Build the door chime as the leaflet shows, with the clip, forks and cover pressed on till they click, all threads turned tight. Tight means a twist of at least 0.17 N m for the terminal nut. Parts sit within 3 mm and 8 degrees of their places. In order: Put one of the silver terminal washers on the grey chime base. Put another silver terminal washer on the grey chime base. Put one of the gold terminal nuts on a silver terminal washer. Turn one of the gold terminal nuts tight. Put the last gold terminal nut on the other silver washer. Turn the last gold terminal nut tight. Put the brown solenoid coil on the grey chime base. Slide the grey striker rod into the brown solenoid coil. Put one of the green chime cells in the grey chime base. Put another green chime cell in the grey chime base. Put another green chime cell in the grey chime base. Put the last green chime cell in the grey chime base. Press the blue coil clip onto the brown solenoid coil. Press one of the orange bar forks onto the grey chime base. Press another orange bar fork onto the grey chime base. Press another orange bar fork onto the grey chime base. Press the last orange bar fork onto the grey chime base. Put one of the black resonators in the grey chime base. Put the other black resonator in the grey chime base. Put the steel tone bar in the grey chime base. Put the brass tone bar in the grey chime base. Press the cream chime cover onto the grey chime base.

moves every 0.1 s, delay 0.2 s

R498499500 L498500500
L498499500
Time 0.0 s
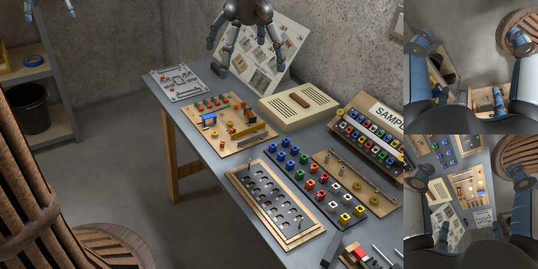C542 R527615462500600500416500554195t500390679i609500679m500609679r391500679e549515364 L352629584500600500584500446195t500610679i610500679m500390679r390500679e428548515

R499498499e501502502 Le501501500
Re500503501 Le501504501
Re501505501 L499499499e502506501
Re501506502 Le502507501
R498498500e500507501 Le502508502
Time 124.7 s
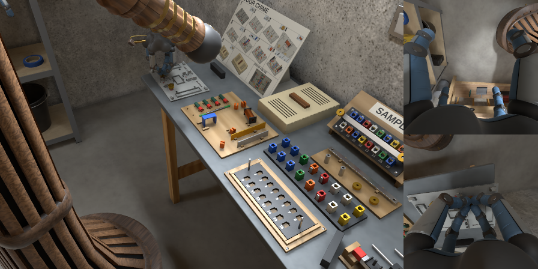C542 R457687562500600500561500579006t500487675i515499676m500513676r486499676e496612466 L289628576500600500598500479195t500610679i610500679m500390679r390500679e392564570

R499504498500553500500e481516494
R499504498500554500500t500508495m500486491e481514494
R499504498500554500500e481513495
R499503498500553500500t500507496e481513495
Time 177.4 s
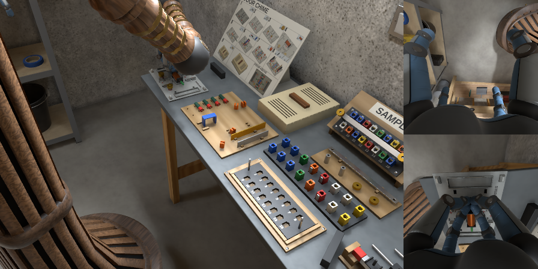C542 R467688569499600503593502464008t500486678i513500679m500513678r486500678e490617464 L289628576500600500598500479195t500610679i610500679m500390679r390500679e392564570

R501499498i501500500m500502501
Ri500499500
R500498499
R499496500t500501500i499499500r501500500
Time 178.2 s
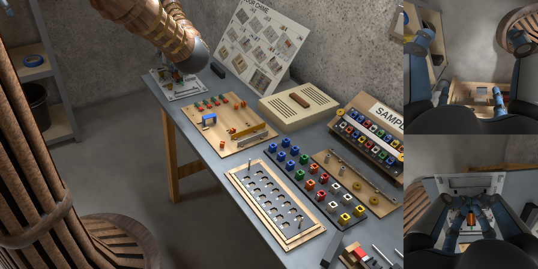C542 R467686570499600503593502464013t500484679i516500679m500517679r484501679e490616465 L289628576500600500598500479195t500610679i610500679m500390679r390500679e392564570

R500482498
R500483498
R500490498
hold
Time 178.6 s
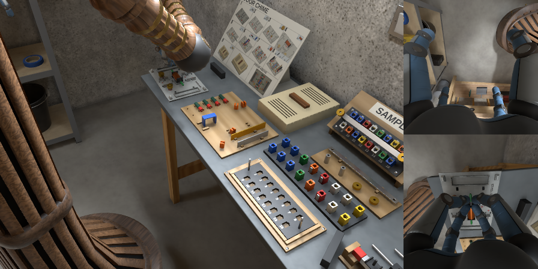C542 R467679570499600504593502464013t500484679i516500679m500517679r484501679e491615465 L289628576500600500598500479195t500610679i610500679m500390679r390500679e392564570

hold
hold
Rt500490504i514500505m500509503r486499505
Rt500463510i549500510m500537509r451499510
Rt500435507i597500498m500568506r410500501
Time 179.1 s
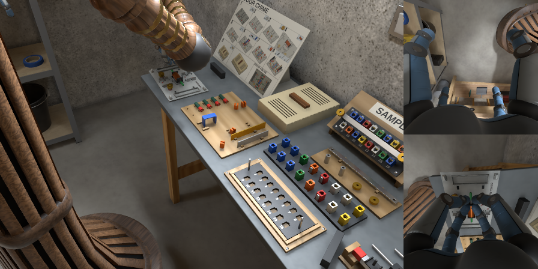C542 R467678570499600503593502464013t500484679i516500679m500517679r484501679e491615465 L289628576500600500598500479195t500610679i610500679m500390679r390500679e392564570

Rt500427497i600500482m500578497r400500483
Rt500444490i572500474m500558491r427500475
Ri533500482r463500480
Ri515500489r486500490
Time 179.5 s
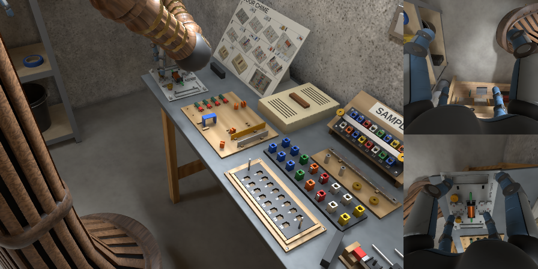C542 R467678570499600503593502464141t500419687i604500683m500580687r399500684e491615466 L289628576500600500598500479195t500610679i610500679m500390679r390500679e392564570

Rt500497499i512500491r490500493
Rt500501500r495500496
R501499498t500505500m500499499r492500493
R506499494500502500500t500511500m500493500
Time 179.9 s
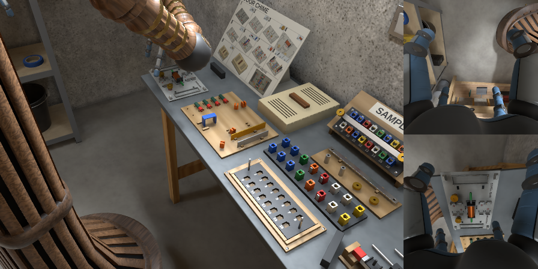C542 R467678570499600503593502464195t500389679i640500662m500610679r362500665e491615466 L289628576500600500598500479195t500610679i610500679m500390679r390500679e392564570

R513499487500504500500t500512500m500488500e507502491
R520500480500506500500t500510500m500488500e510506484
R525500475500508500500t500507500m500489500
R527499474500509500500t500505500m500489500
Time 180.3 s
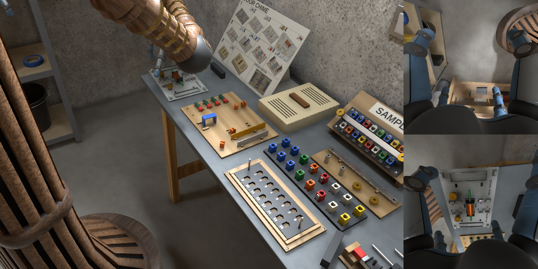C542 R469677567499600503592502461182t500400679i646500658m500602679r357500661e493616463 L289628576500600500598500479195t500610679i610500679m500390679r390500679e392564570

R527499474499510500500t500505500m500489500
R526500474499510500500t500506500m500489500e505508479
R526500475499510499500t500507500m500489500e505507479
R527500474499511499500t500508500m500489500e503508480
